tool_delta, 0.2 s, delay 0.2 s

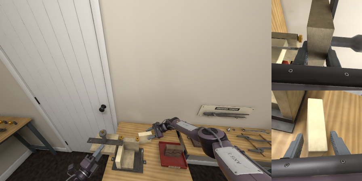R 108 724 477, -78 62 1, -15 -21 97, 56. L -205 594 298, 43 0 90, 0 -100 0, 32. Base. Camera 817, 0 51 86, 100 0 0

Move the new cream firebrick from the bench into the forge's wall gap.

R498488508499499500463 L500502500498500500483 B500500500
